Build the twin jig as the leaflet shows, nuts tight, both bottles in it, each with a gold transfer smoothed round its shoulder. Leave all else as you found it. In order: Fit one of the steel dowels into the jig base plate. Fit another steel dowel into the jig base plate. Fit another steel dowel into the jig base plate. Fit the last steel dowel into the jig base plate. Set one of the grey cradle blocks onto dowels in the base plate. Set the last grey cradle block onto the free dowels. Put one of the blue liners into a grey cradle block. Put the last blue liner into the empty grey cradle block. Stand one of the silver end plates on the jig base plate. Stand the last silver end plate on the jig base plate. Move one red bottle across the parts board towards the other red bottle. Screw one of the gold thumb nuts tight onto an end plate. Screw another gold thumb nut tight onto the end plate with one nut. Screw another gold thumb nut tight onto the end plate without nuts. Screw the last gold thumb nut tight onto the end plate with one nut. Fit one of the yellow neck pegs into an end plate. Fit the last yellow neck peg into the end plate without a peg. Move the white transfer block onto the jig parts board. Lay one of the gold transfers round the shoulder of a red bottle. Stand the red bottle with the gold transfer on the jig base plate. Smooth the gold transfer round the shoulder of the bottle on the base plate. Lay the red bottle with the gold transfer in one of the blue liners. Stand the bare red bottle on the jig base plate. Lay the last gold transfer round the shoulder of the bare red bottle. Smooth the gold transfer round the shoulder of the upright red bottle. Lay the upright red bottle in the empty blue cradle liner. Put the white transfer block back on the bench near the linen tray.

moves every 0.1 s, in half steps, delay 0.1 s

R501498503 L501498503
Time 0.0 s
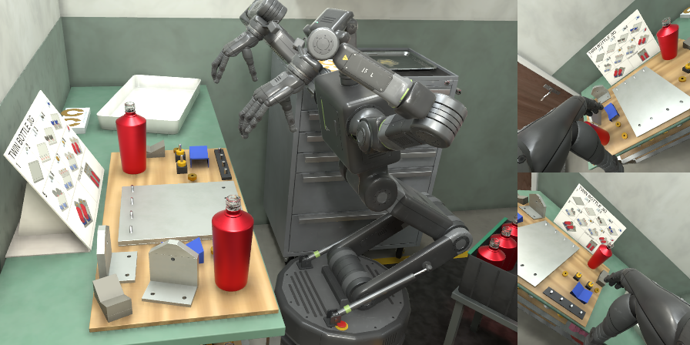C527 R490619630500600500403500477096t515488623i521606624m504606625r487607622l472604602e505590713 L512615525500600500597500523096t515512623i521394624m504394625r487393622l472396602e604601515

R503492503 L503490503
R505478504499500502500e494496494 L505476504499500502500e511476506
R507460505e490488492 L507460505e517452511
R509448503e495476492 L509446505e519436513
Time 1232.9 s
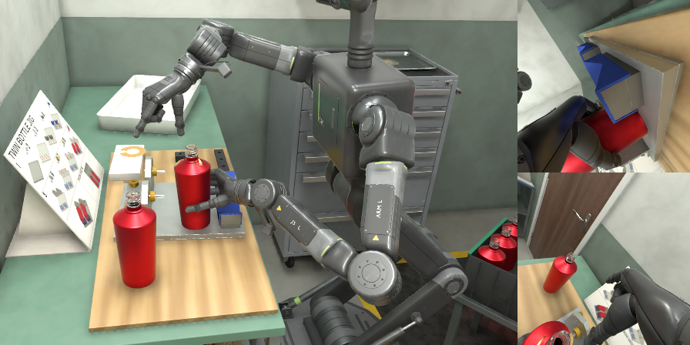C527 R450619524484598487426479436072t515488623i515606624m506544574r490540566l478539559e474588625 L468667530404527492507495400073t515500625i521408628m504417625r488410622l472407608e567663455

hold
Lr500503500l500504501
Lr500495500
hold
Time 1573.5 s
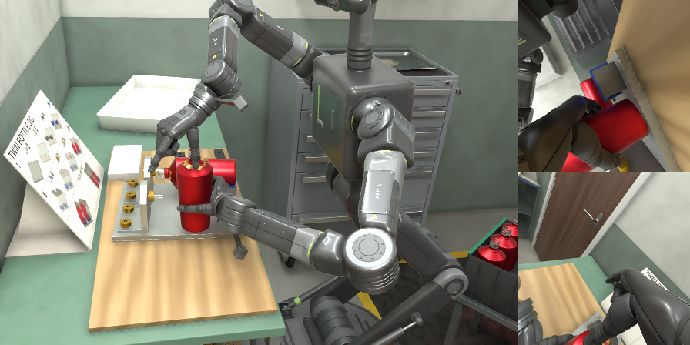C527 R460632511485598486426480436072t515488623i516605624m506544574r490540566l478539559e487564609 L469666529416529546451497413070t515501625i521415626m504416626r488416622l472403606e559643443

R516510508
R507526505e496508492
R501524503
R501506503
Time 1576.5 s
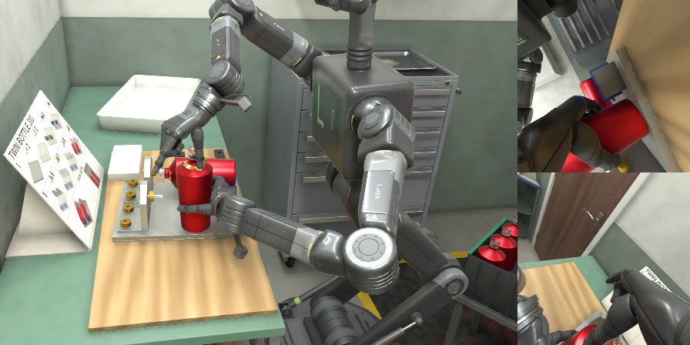C527 R463634512485598486425480437072t515488623i516605624m506544574r490540566l478539559e488563609 L469666529416529546451496413070t515501625i520416626m504417626r487416622l473409608e559643442

R505508504
R503510503
R501504503
R501498503
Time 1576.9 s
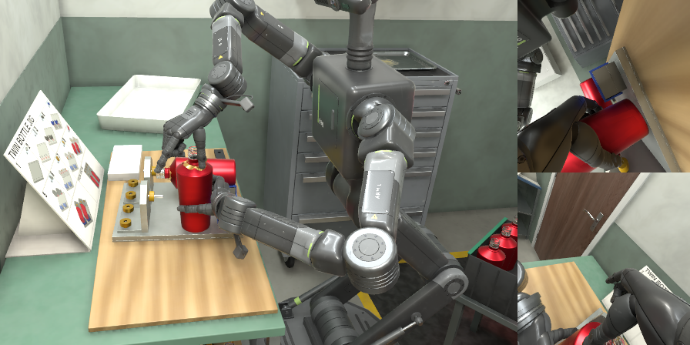C527 R463635512485598486425480437073t516487623i516605624m506544574r490540566l478539559e487564609 L469666529416529546451496413070t515501625i520416626m504417626r487416622l473409608e559643443

R501492503
R502490505 Lt497459497m501512498r501507500l499503501
R507490509
R507498509
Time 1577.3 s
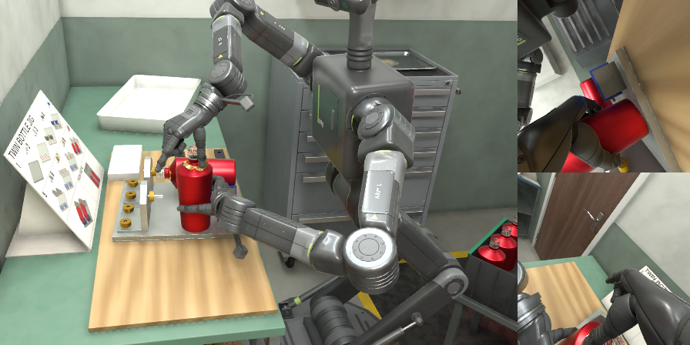C527 R464634513485598486425480437072t515487623i516605624m506544574r490540566l478539559e487563610 L469666529416529546451496413070t515501625i520416626m504417626r487416622l472409608e559643442

R504506506
R502510505
hold
R501502503
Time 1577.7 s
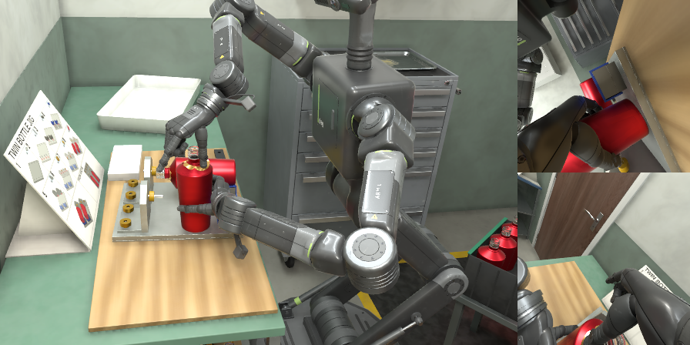C527 R464635513485598486425480437072t515487623i516605624m506544574r490540566l478539559e487564610 L469666529416529546451496413070t515501625i520416626m504416626r488416622l472409608e559643443

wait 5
Rt499501500
hold
hold
hold
hold
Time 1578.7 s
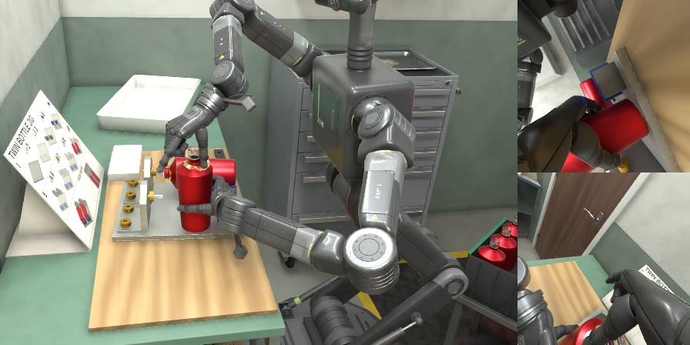C527 R464635513485598486425480437072t515487622i516605624m506544574r490540566l478539559e487564610 L469666529416529546451496413070t515501625i520416626m504417626r488416622l472409608e559643443

Rt499502500
R501500503
R503494503
R504490506
R505490510
R507496511t501499501
